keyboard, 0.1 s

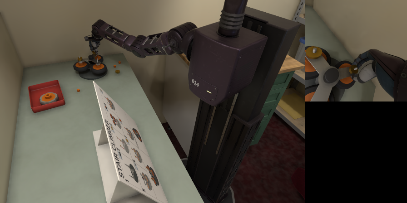R -327 643 1196, 0 100 -1, -56 1 83, 17, tips 9 25 104, 20 56 105, 5 54 104, -8 34 52, -17 33 47. Base. Camera 746, 2 65 76, 100 -2 0

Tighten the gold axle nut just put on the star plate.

> a1 r1 s1 e7 x15 thumb 0 1 -1 index 0 -2 0 middle 0 -2 0 ring 0 0 -1
